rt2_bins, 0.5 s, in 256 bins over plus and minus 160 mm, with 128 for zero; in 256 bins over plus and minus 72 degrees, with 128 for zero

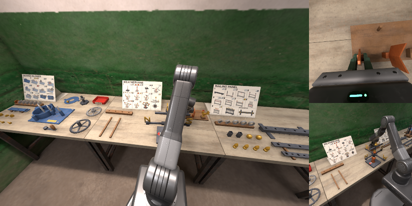R 675 -187 47, 39 0 -92, 0 -100 0, 18. Base. Head 7 38. Camera -81 10 736, 79 10 -61, 12 -99 0

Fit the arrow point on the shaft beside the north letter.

0 118 139 174 128 135 134 255 128 128 128 128 128
